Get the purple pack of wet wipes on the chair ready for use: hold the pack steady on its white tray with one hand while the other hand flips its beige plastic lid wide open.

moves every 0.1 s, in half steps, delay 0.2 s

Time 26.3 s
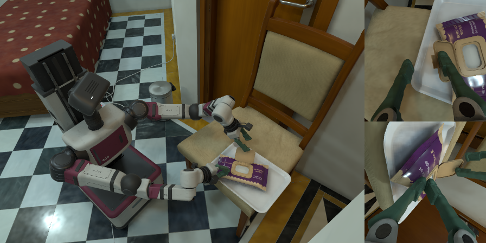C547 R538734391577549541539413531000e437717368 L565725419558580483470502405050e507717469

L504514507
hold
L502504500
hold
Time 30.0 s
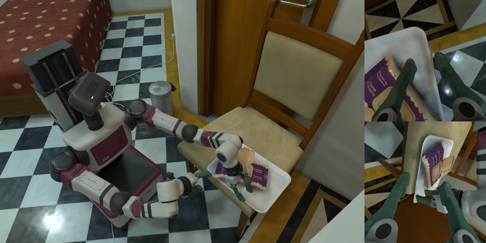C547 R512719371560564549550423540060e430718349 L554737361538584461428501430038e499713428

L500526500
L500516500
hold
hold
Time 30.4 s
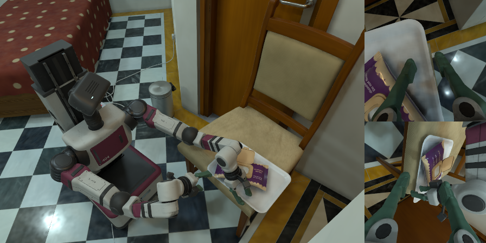C547 R512719371560564549550423540060e430718349 L554743361538584460428500430038e499717429

L500502500500500500462
hold
hold
hold
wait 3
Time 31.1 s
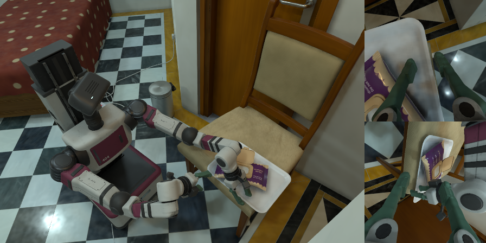C547 R512719371560564549550423540060e430718349 L554743362538583461428500430030e499718429

hold
hold
L500498500
hold
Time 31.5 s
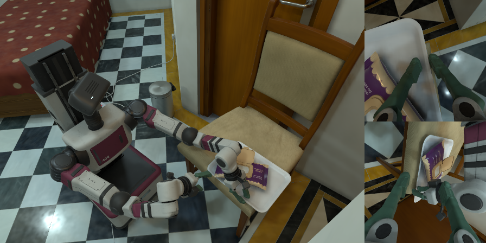C547 R512719371560564549550423540060e430718349 L554743361538584461428500431016e499718429

hold
hold
hold
hold
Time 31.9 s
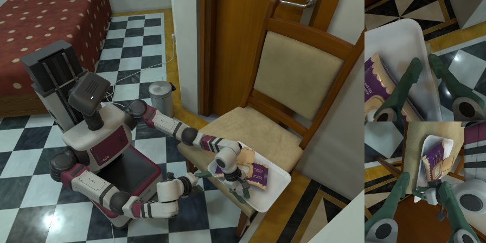C547 R512719371560564549550423540060e430718349 L554743361539584461428502431014e499717429

hold
hold
L498500502
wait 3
L500500510
L500500522498500502500
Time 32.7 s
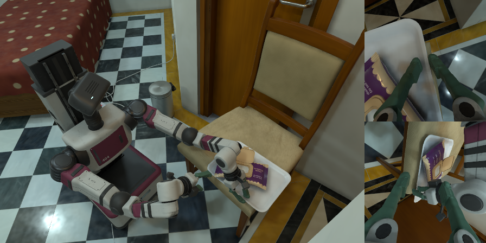C547 R512719371560564549550423540060e430718349 L553743361539584461428502431014e499718429

L500500539496502503500
L499502555496504503500
L501502567496504503500
L500502571496506503500
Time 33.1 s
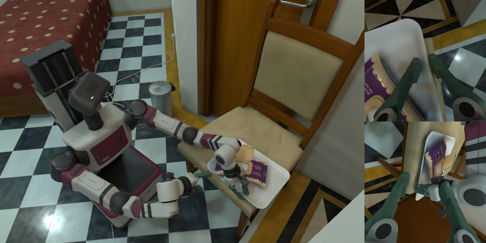C547 R512719371560564549550423540060e430718349 L553743366539584461427502431014e500721433

L500502573497506505500
L500502573499506504500
L500502571498504502500
L499502569496504503500
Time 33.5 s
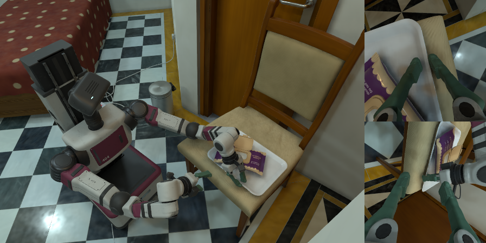C547 R512719371560564549550423540060e430718349 L553743384537583459424502435014e504728451

L500500561497504505500
L500500553499504504500
L500502539
L499502527498500502524
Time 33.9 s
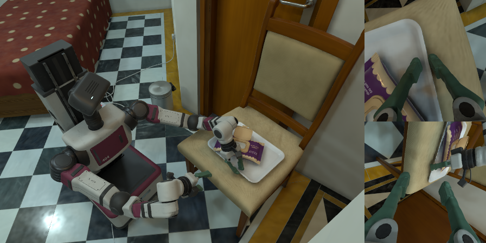C547 R512719371560564549550423540060e430718349 L553743398535583457421502438014e504728464

hold
L501500504
hold
hold
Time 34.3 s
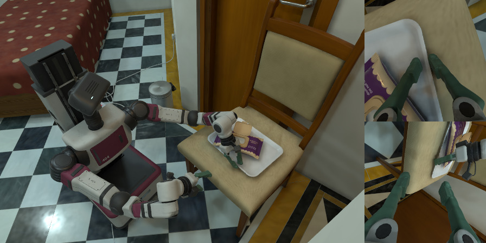C547 R512718371560564549550423540060e430718349 L553743403535584457421502439018e504728468

hold
L500502500
hold
hold
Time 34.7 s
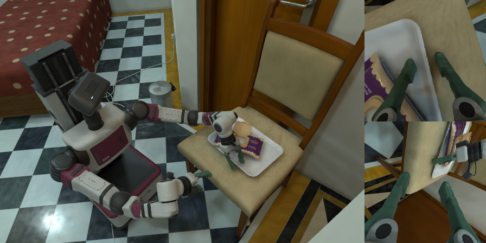C547 R512719371560564549550423540060e430718349 L553743403534584457421501439038e504728468

hold
L498482500
L493460504500500502507
L484442509
L472436514500500500517
L461436518
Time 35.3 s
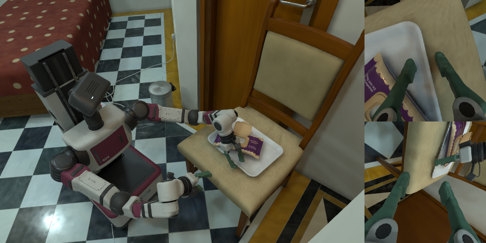C547 R512719371560564549550423540060e430718349 L552738404533584457421500439038e505724468

L455438521500500500525
L452444524
L452450524500500500515
L461462520
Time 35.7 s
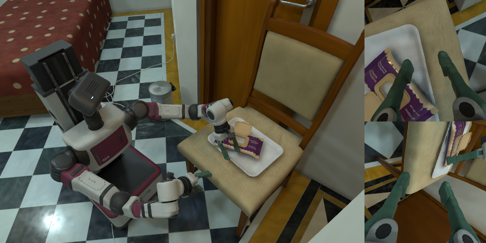C547 R512719371560564549550423540060e430718349 L543724408534584457421501439059e506717473

L472474514
L485488507
hold
hold
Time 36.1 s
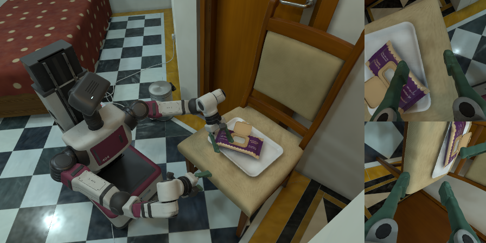C547 R512719371560564549550423540060e430718349 L536716412534583457421501438070e506713476

hold
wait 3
L500498498
hold
hold
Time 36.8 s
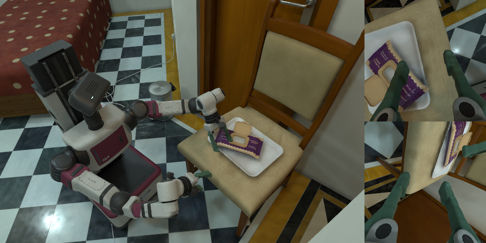C547 R512719371560564549550423540060e430718349 L535716412534584457421501439070e507713475

hold
hold
hold
hold
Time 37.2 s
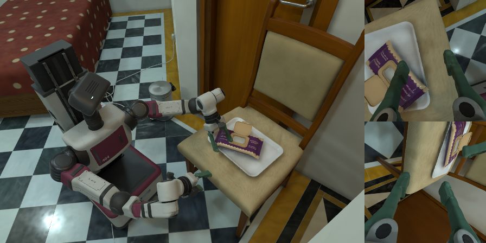C547 R512719371560564549550423540060e430718349 L535716412534584457421501439070e507713475

hold
hold
hold
hold
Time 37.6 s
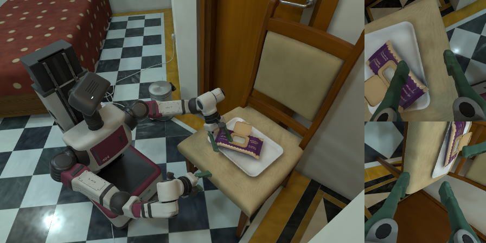C547 R512719371560564549550423540060e430718349 L535716412534584457421501439070e507713475

done
